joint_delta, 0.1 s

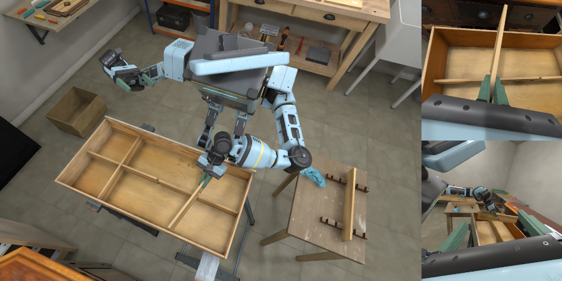R joints 44 53 38 130 -50 73 -43, 353 -291 437, 36 93 -7, 85 -29 43, 110. L joints 111 31 -72 113 -127 88 62, 577 81 228, 60 -15 -78, -24 -97 0, 9. Torso joints 361. Base. Camera 851 208 1093, -48 -17 -86, -37 93 2

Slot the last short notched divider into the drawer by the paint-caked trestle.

R500500500501500499501500 L501483498497495507510491 B500500500
